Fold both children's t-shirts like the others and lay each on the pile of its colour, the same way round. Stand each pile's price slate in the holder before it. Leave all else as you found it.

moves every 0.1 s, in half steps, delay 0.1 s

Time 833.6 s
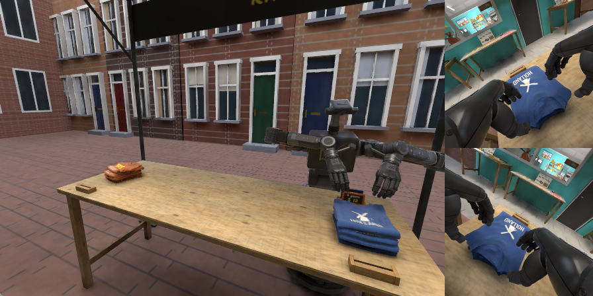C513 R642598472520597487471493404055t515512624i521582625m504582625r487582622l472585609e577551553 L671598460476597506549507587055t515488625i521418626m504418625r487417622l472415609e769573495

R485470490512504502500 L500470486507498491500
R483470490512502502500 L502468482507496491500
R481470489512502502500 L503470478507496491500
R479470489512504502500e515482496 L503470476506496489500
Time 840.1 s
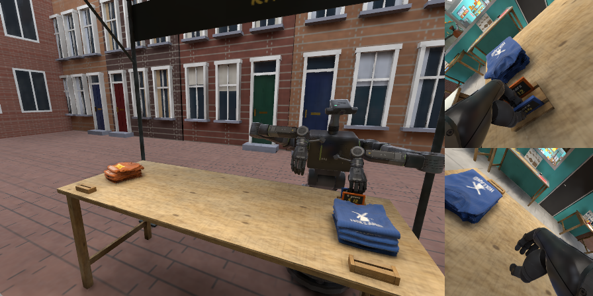C513 R608595513499600500458500409030t515525624i521570625m504569625r488570622l472572609e558549587 L676623506500600500542500591004t515465625i521447626m504446625r487447622l472446609e756575491

Lt502480494i499508497m500501498r501502499l500505500
Lt503471489i499512495m500503497r501502499
Lt503470488i499515494m500505497r501503499
Lt503472488i498516493
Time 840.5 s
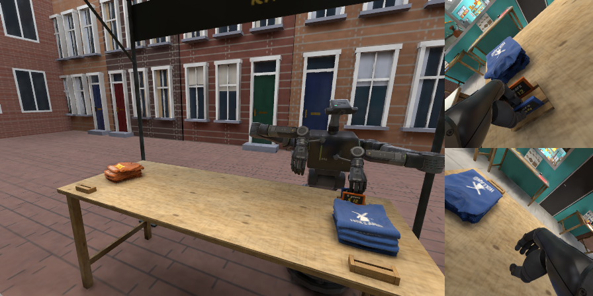C513 R608595513499600500458500409030t515525624i521570625m504569625r488570622l472572609e558549587 L676623506500600501542499591001t515463625i522447626m504447624r488448621l472450610e756575491

Ll501503499
Li499517493
hold
hold
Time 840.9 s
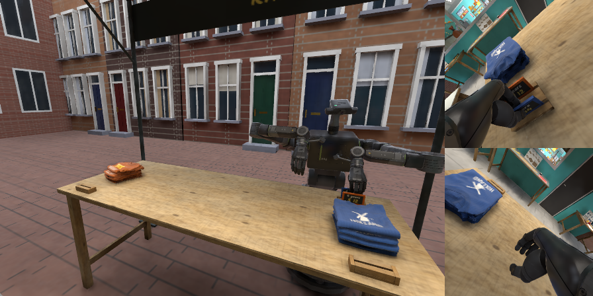C513 R608595513499600500458500409030t515525624i521570625m504569625r488570622l472572609e558549587 L676623506500600501542499591001t515463625i520448626m503447624r488448621l472450610e756575491

L500496502
L500492502
L500488500
L502484500498498500500
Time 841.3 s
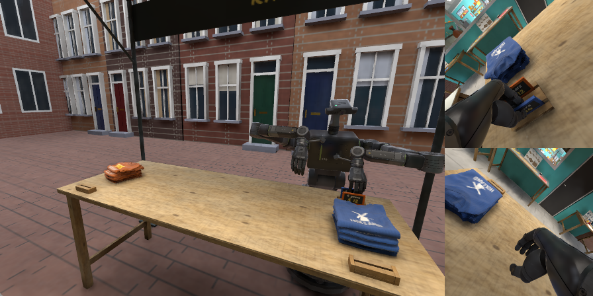C513 R608595513499600500458500409030t515525624i521570625m504569625r488570622l472572609e558549587 L676622506500600501542499591001t516463625i525448626m504448624r488448621l473451610e756574491

L502482500
L502478502t501472488m501503499
L502474502500498502500
L502468500
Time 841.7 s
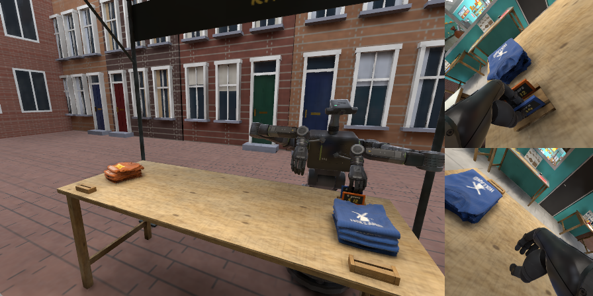C513 R608595513499600500458500409030t515525624i521570625m504569625r488570622l472572609e558549587 L676618506500600500541500591001t517463625i525448626m504448624r488448621l473451610e755572491

L502464500e502474502
L500456500e500468502
L502450502e499466504
L502446502
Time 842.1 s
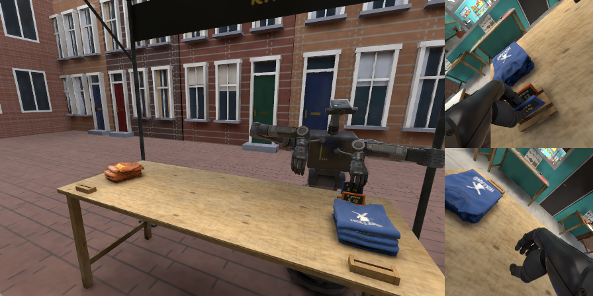C513 R608595513499600500458500409030t515525624i521570625m504569625r488570622l472572609e558549587 L676611506499600500540500591001t517463625i525448626m504448624r488448621l473451610e756566491

L505444495t500472488i495517492r500503499l501502499
R504498501 L506444483
R517498496 L508446469
R531498492 L512450457t503474489i503518493l499500500
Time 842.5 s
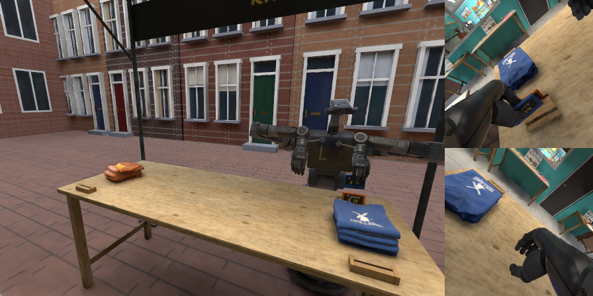C513 R608595513499600500458500409030t515525624i521570625m504569625r488570622l472572609e559548586 L676600504500600500540500592000t514462624i516446626m504447625r488450621l474452609e759561493

R546498490 L515460450
R552498489 L518470444
R557498486 L521478436i503520492
R561498484e534474448 L524480429
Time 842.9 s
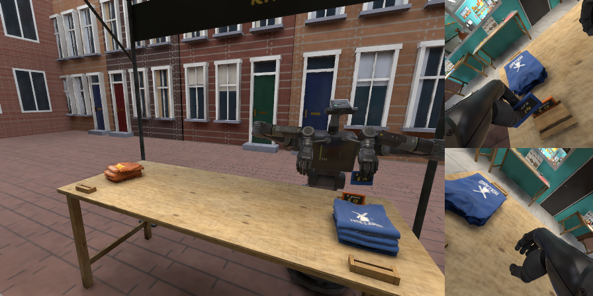C513 R619595510499600500458500409030t515525624i521570625m504569625r488570622l472572609e563545577 L680592491500600500541500591000t514461624i518445627m504447625r488450621l473452609e765561495

R565500485 L525482421
R567500483 L524486418e527508510
R569500481498500498500 L518490418e517506506
R567500481 L513492421e510506503
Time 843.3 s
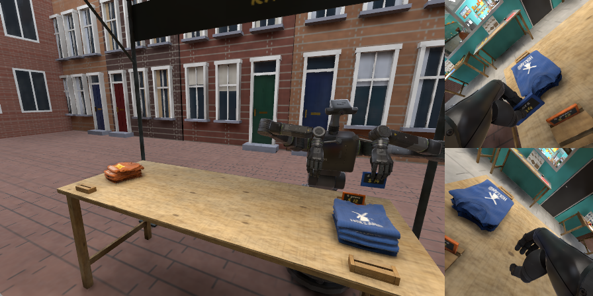C513 R631596507499600500458500409030t515525624i521570625m504569625r488570622l472572609e572540565 L684590477500600500540500591000t517462625i523446627m504447625r487449621l472451609e771563497

R567500481 L508494426t499474489l501501499e500504500
R569502481 L503496432
R569504483 L501498437
R565506483 L498496439
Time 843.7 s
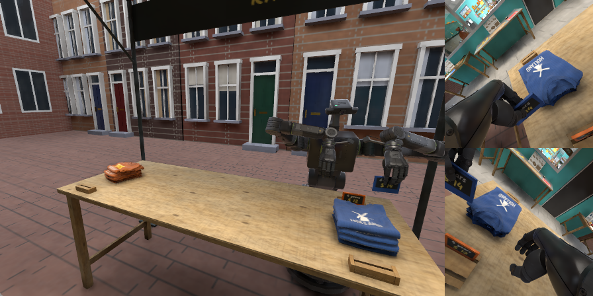C513 R645596502500600500458500409030t515525624i521570625m504569625r488570622l472572609e584538554 L685589461500600500541500591000t517462625i523446627m504447625r487449621l473451609e770564496

R561512482 L498496443
R559518482e552502459 L497496447
R555524483e552504463 L497498451
R551526485 L496496455
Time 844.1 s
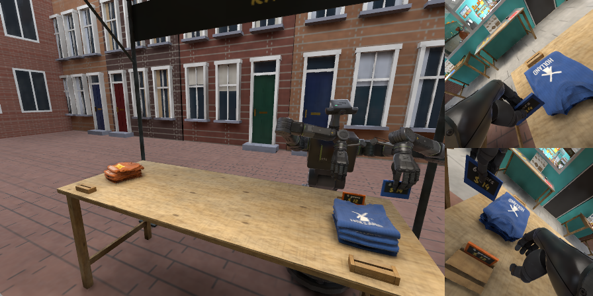C513 R658600498500600500458500409030t515525624i521570625m504569625r488570622l472572609e595538545 L685589449500600500541500591000t517462625i523446627m504447625r487449621l473451609e767564495

R546528486 L494496459r501503499l502501500
R542528488 L493496463
R536526489 L494498469
R529522492 L496496473
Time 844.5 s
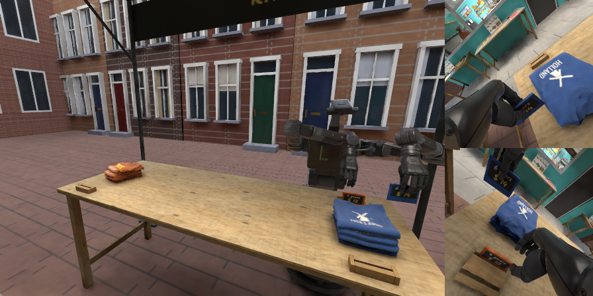C513 R667606495500600500458500409030t515525624i521570625m504569625r488570622l472572609e604541539 L685589440500600500541500591000t517462625i523446627m504447625r488449621l474451609e763565494

R517512496 L496496483
R506504501
hold
hold
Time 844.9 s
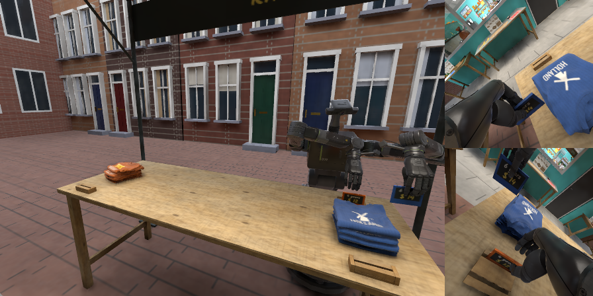C513 R670608494500600500458500409030t515525624i521570625m504569625r488570622l472572609e606542538 L684589437499600500541500591000t517462625i523446627m504447625r488449621l474451609e762565493

hold
R500506502t500496500i500504500m500504500r500504500l500504500
R498514502 Lt498474489m500503499
R497524504i500503500r500503500
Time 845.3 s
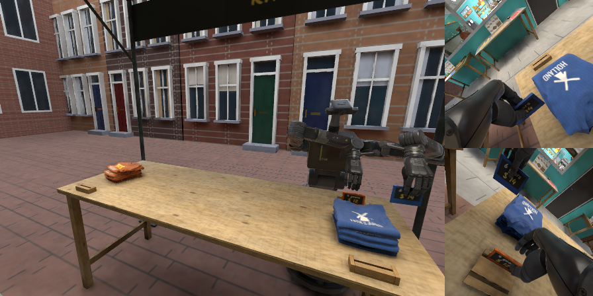C513 R670610494500600500458500409035t515522624i521573625m504572625r487573622l472575610e606543537 L684589437499600500540500591000t516462625i523447627m504447625r488449621l474451609e762565493

R497528504
R499532506500498500500e503510494
R497530506
R497530506
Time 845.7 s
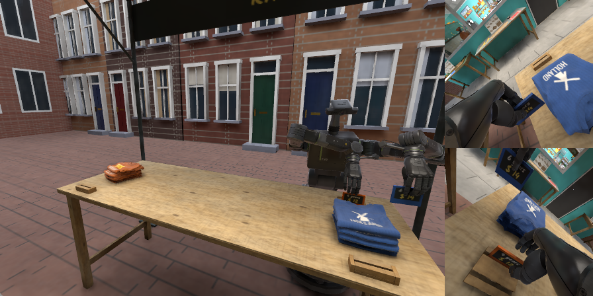C513 R670616494500600500459500409037t515521624i521573625m504573625r487574622l472576610e606546536 L684589437499600500540500591000t516462625i523447627m504447625r488449621l474451609e762565493

R497530504
R499526504
R499520504
R499512504
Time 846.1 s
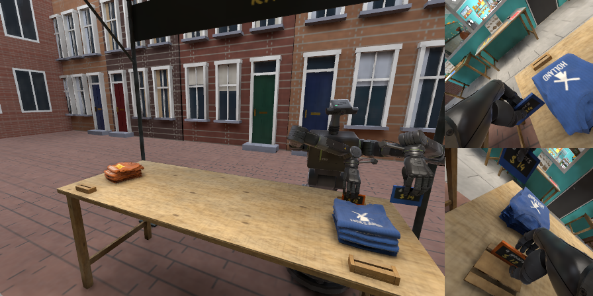C513 R670622495500600500459500409037t515521624i521573625m504573625r487574622l472576610e607549535 L684589437499600500540500591000t516462625i523447627m504447625r488449621l474451609e762565493

hold
hold
Rt500503500i500498500m500498500r500497500l500498500
Rt500505500i500496500m500495500r500495500l500496500
Rt500505500i500496500r500495500
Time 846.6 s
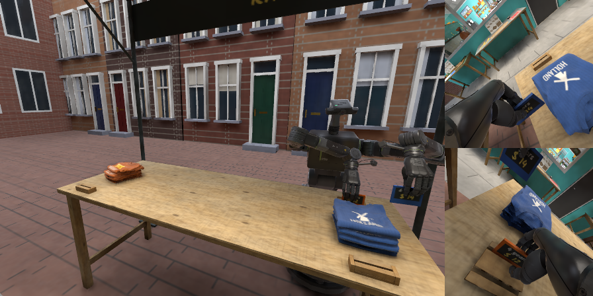C513 R670623495500600500459500409033t515523624i521572625m504571625r487571622l472574610e607550535 L684589437499600500540500591000t516462625i523447627m504447625r488449621l474451609e762565493

Rt500504500i500496500m500495500r500495500l500495500
Rt500504500i500496500m500495500r500495500l500495500
Ri500496500m500495500r500495500l500495500
Rt500504500i500496500m500495500r500495500l500494500
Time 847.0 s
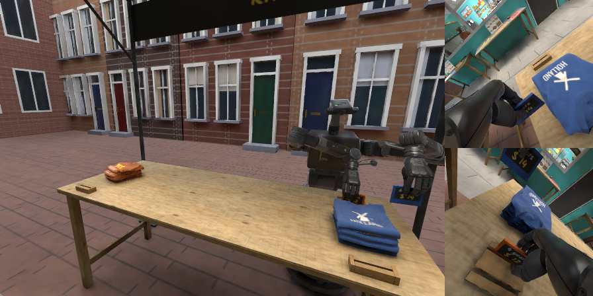C513 R670623495500600500459500409022t515528624i521566625m504564625r487565622l472568610e607549535 L684589437499600500540500591000t516462625i523447627m504447625r488449621l474451609e762565493

Rt500504500i500496500m500495500r500495500l500494500
Ri500496500m500495500r500495500l500494500
Rt500504500i500496500m500495500r500495500l500494500
Rt500504500i500496500m500495500r500495500l500494500
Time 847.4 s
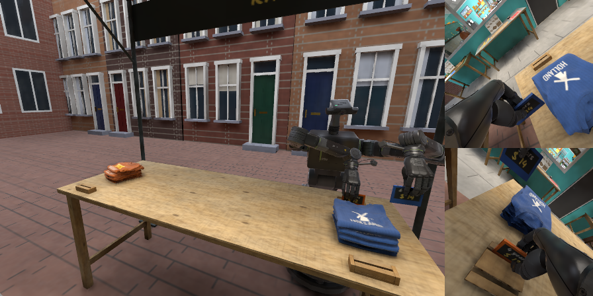C513 R670623495500600500459500409013t515532624i521562625m504558625r487559622l472560610e607549535 L684589437499600500540500591000t516462625i523447627m504447625r488449621l474451609e762565493

Rt500504500i500495500m500495500r500495500l501494500 Lt497475489i496520491r500504498l500501499
Rt500504500i500495500m500495500r500495500l501494500
Rt500504500i500495500m500495500r500495500
Rt500499500i500495500m500500499
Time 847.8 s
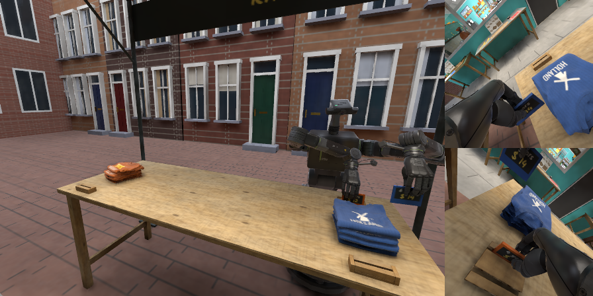C513 R670623495500600500459500409004t515535625i521556625m504554626r487553622l473553610e607549535 L684589437499600500540500591000t515462625i521447626m504447625r487450621l473451609e762565493

Ri500495500r500499500
Rt500507498i500498499m500497499r500498499l500497500
Rt501518494i499495497m500494498
Rt502526490i499491495m501492497r501497498
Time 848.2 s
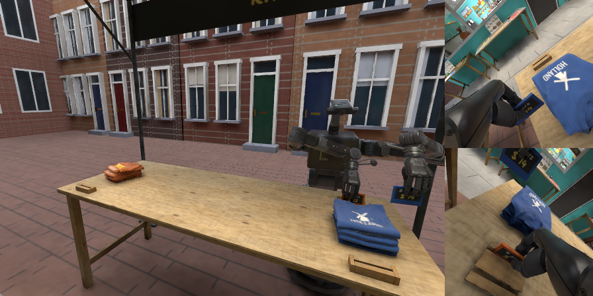C513 R670623495500600500459500409002t515536624i521553625m504553625r487552622l472551610e607549535 L684589437499600500540500591000t515462625i521447626m504447625r487450621l473451609e762565493

Rt503527489i499489495m501492497r501496498l500498499
Rm501492496
hold
Rl501499499
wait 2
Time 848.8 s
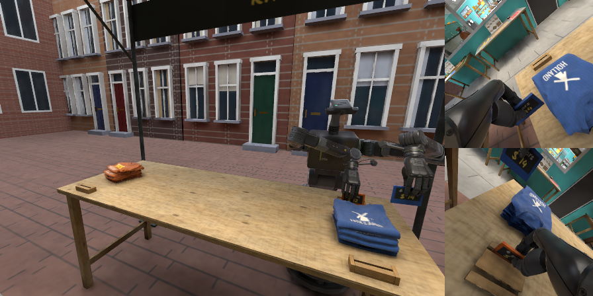C513 R670623495500600500460500408000t515537624i521553625m504552625r487552622l473551609e607549535 L684589437499600500540500591000t515462625i521447626m504447625r487450621l473451609e762565493

R498494502
R498490502
R500484502500502500500
R500482502
R500478502
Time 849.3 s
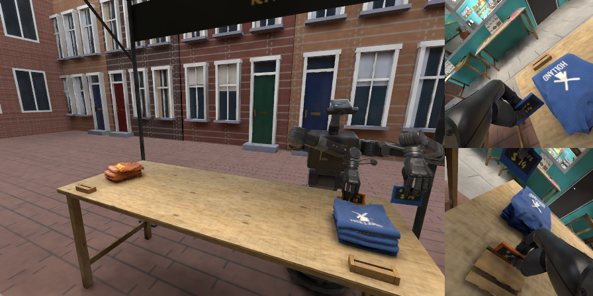C513 R670621495500600500459500409000t515537624i521553625m504552625r487552622l473551609e606548535 L684589437499600500540500591000t515462625i521447626m504447625r487450621l473451609e762565493

R498474502500502500500
R498470502
R497466504500502500500t501524490i499487495m500491496r500498499
R497460504
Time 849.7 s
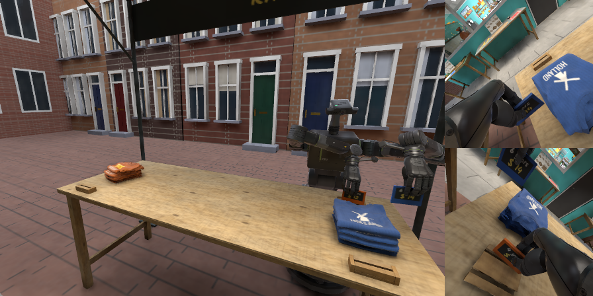C513 R670615495500600500459500409000t516539624i521555625m504552625r488550621l473550609e606546536 L684589437499600500540500591000t515462625i521447626m504447625r487450621l473451609e762565493

R497454504e498474512
R495452503t501523490i500485493m501491495r500499500e498472514
R491450505500502500500
R477452509 Li498519492l499500500
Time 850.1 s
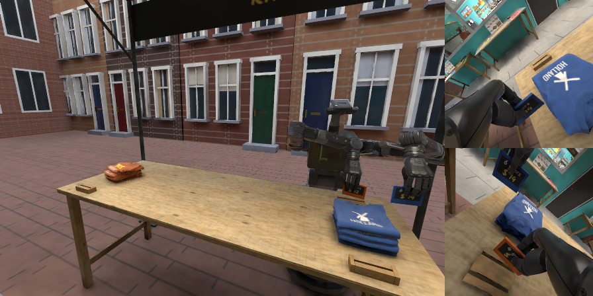C513 R669606495500600500458500409000t517538624i522555625m503552625r487550621l473550609e605541539 L684589437499600500540500591000t515462625i521447626m504447625r487450621l473451609e762565493

R460450513498504500500
R443456518
R435462517500504500500t499523490i497487494
R431470515 Lt497475489r501504498l501501500
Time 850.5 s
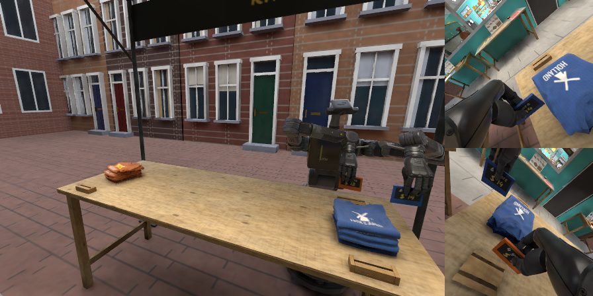C513 R661598497500600499456500410000t517538624i523555625m503552625r487550621l473550609e595537546 L684589437499600500540500591000t515463625i523447626m504447625r487450621l472451609e762565493

R434478511e446494541
R432486507500502500500
R430488506 Lt497474489m500502499l501502499
R428490506500504500500
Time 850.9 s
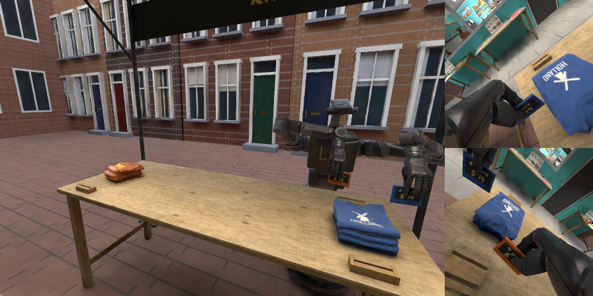C513 R647595499500600500455500411000t516539624i520555625m503551625r487550621l473550609e584537554 L684589437499600500540500591001t515463625i523447626m504447625r488449621l473451609e762565493

R426492506t499522490i500485494m502490494
R428494506
R431494504e455514544
R435494503500502500500e462510543
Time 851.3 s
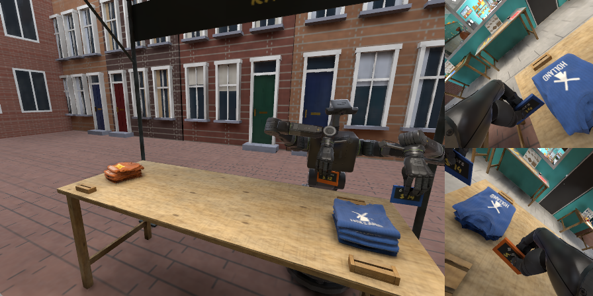C513 R630593499500600500453500412000t517538624i523554625m505551625r487550621l473550609e574541563 L684589437499600500540500591001t515463625i523447626m504447625r488450621l473452609e762565493

R437494503t498524490i497488495
R443496504500502502500
R449498503
R469498502t498523490i499486494
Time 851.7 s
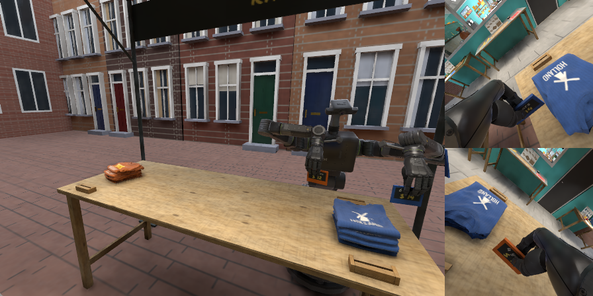C513 R620593500500600500452500412000t516538624i520555625m505551625r487549621l473550609e567543571 L684589437499600500540500591001t515463625i523447626m504447625r488450621l473452609e762565493

hold
Rr501498499 Li496519491l502501500
hold
hold
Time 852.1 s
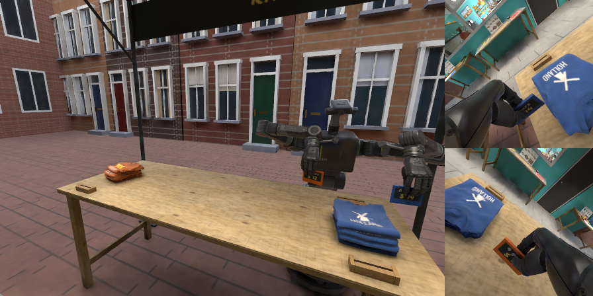C513 R617593500500600500452500412000t516538624i519555625m505551625r488549621l473550609e567544571 L684589437499600500540500591001t515463625i523448626m504447625r488449621l473451609e762565493

hold
hold
L502496502
L506496503 B500500498
Rt497522490r499500500 L512498504500498500500 B500499496
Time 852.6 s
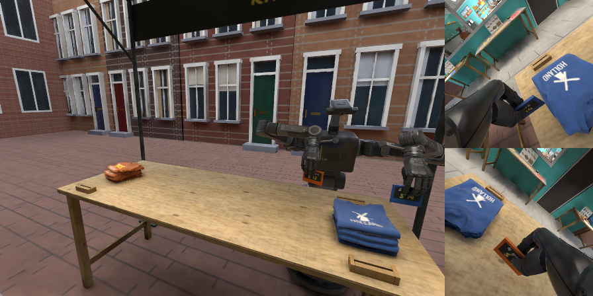C513 R617593500500600500452500412000t516538624i519555625m505551625r488549621l473550609e567544572 L684589437500600500540500591001t515464625i524448626m504448625r488449621l473451609e762565493

L514498504 B501499495
L516498502500498500500e510494503 B501499494
L520496501500496500500 B501499493
Rr501499500 L526498502 B501499491
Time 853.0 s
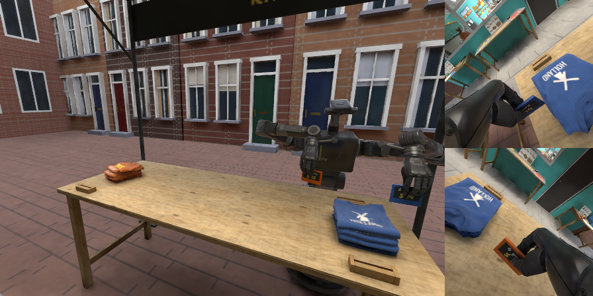C513 R614593501500600500450500413000t516538624i519555625m505551625r487549621l473550609e566544574 L684589437499600500540500591001t515464625i524448626m504448625r488449621l473451609e762564493

L530498504500496500500 B502499490
L532498504500496500500 B502499488
R500498502 L534496503500494500500t498473489l501502499 B502498487
L536498503500494498500 B501498486
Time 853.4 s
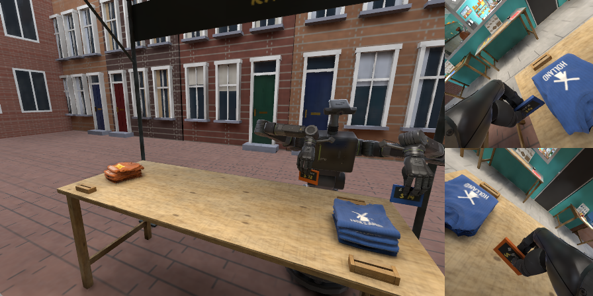C513 R610593503500600500448500415000t516538624i519555625m505551625r488549621l473550609e564544577 L684589437499600500541500591001t515464625i524448626m504448625r488449621l473451609e763565491

L540496504500494498500 B502498486
L544496504500494500500 B502498484
L548498505500492500500 B502497483
L550500505500492500500 B502497482
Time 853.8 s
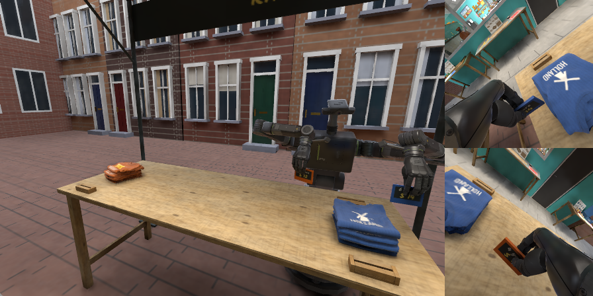C513 R605593506500600500444500417000t516538624i519555625m505551625r488549621l473550609e562544583 L684589437500600500540500591001t515464625i524449626m504448625r488450621l473452609e763566490

L552496505500492500500 B503497481
Rt496522491r500498499 L552496505500492500500 B503498480
L556498504500492500500 B503498479
L560498504500492500500e545500522 B503497478
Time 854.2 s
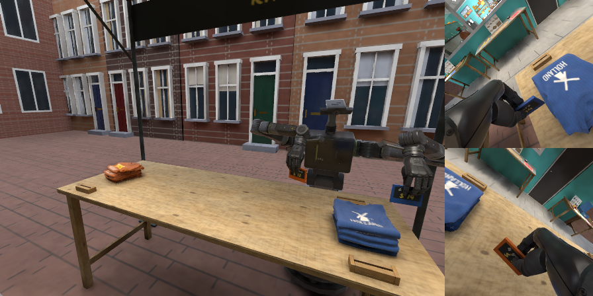C513 R598593511500600500439500421000t515538624i519554625m505551625r488548621l473550609e559544590 L684589437500600500540500591001t515464625i524449626m504448625r488450621l473452609e763567488

L562496505500492500500t499473488i496519491 B503497478
L560496506500490500500 B503497477
L562498507500490498500i497518492l502501499 B503497476
L564498505500490498500t500473489i499517493 B503496476
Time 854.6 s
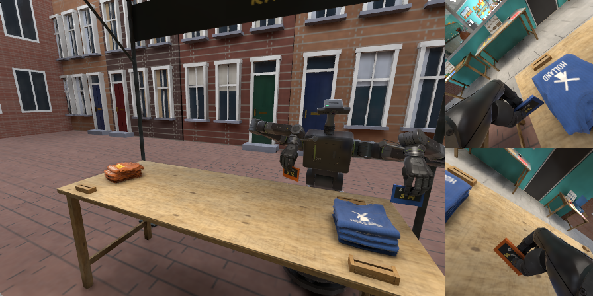C513 R591593516500600500434500425000t515538624i519554625m505551625r488548621l473550609e557544598 L684589437499600500540500591001t514463625i520448626m504448625r488450621l474452609e763568487

L566496505500490500500 B503496476
L566496507500490500500i498519492l499500500 B503496475
L568496507500490500500t500472488i493520490l499500500 B504497475
L570496506500490500500 B504497474
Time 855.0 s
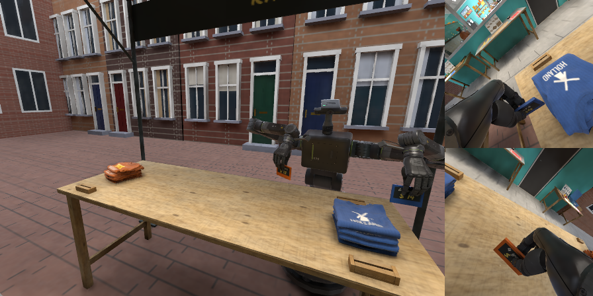C513 R583593522500600500429500429000t515538624i519554625m505551625r488548621l473550609e555544607 L684589437500600500541500591001t514465625i526449626m504448625r488450621l474451609e763569487

L570498504500490500500t502472488i495518491l500501500 B503497474
L568498505500490498500t504472488i498515493 B503496474
L570496508500490498500 B503496474
L568496507500490500500 B504496475
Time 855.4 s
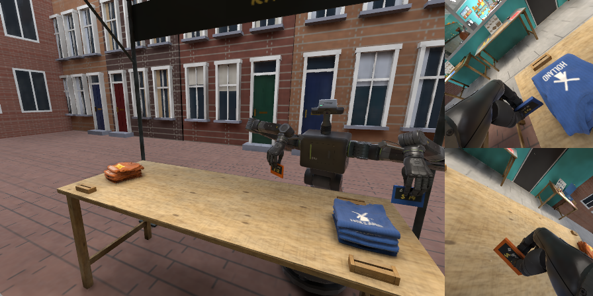C513 R575593531500600500423500436000t515538624i519554625m505551625r488548621l473550609e554544616 L684589437500600500541500591001t512463625i517447626m504447625r488450621l473452609e762571487

L566498505500490500500t505474489i503516494l499500500 B504497475
L566498505500490500500 B503497475
L568498505500490500500 B503497475
L568496507500490500500i498520491 B503497475
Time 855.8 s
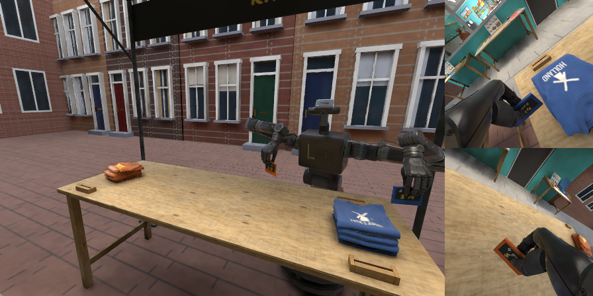C513 R569593537500600500419500441000t515538624i519554625m505551625r488548621l473550609e553544625 L683590437500600500541500591001t515462625i522446627m504447625r488450621l472452609e761572488

L564494507500490500500 B503497476
L562496505500490498500i497521491l501501500 B503496476
L562498505500490498500 B503496477
L560498504500490500500 B503497478
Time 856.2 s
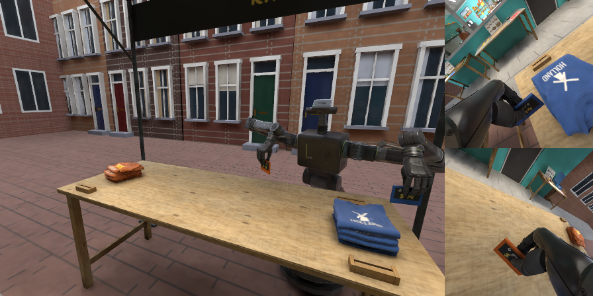C513 R562593547500600500415500447000t515538624i519554625m505551625r488548621l473550609e553544634 L683589437500600500541500591001t515462625i520446627m504447625r488450621l473452609e759574489

L558496504500490500500t502474489i499519492l501501499e532514529 B503497479
L556496504500492500500 B503497480
L552496505500492500500 B503498480
L550496507500492500500 B503498481
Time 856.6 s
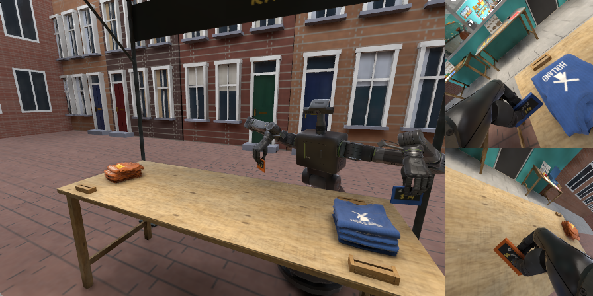C513 R557593554500600500412500453000t515538624i519554625m505551625r488548621l473550609e554544641 L683589437500600500541500591001t515462625i520446627m504447625r488450621l473452608e757576490

L546498504500494500500 B502498482
L544498504500494500500l500499500 B502497484
L542496504500494500500 B502498485
L540496504500494500500 B502498486
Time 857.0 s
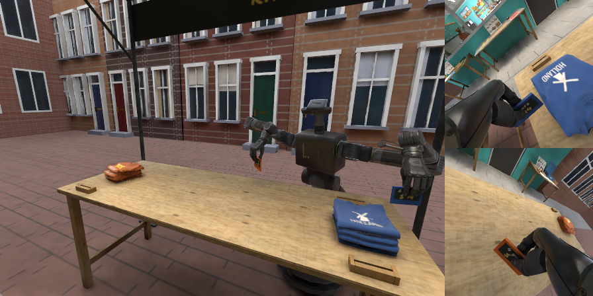C513 R554593560500600500410500457000t515538624i519554625m505551625r488548621l473550609e555544648 L683589437499600500541500591001t515462625i520446627m504447625r488450621l473451608e755577492

L534498503500494498500 B502498486
L534498503 B502498488
L528496504500496500500 B501499489
L526496504500496500500 B501499491
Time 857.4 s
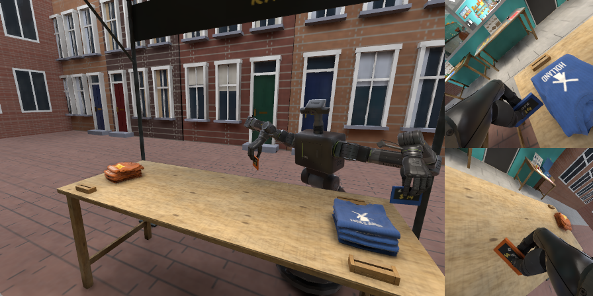C513 R551593564500600500408500460000t515538624i519554625m505551625r488548621l473550609e556544652 L683589437500600500541500591001t515462625i520446627m504447625r488450621l473451608e753578493

L522498503500496500500 B501499492
L518498502 B501499493
L512498502500498500500e503512505 B501499494
L510496501e503506505 B501499496
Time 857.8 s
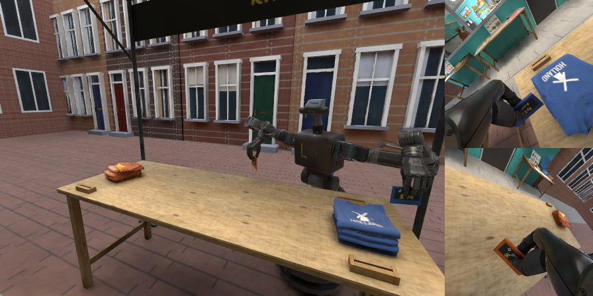C513 R550593567500600500407500462000t515538624i519554625m505551625r488548621l473550609e556544655 L683589437500600500541500591001t515462625i520446627m504447625r488450621l473451608e752579494

L506498503e502504502 B500500498
L504496503
hold
hold
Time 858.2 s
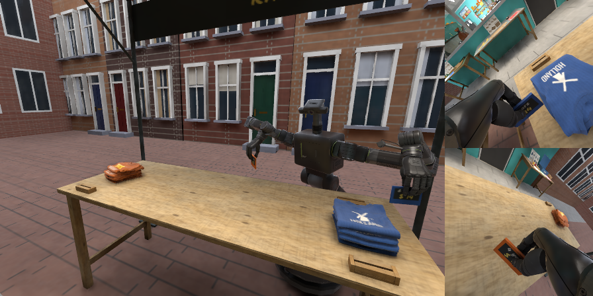C513 R550593568500600500407500463000t515538624i519554625m505551625r488548621l473550609e557543655 L683589437500600500541500591001t515462625i520446627m504447625r488450621l473451608e752580494

hold
L481498491500502500500r500502499l500499500
Rm500489494 L463498479
L450498469498504500500
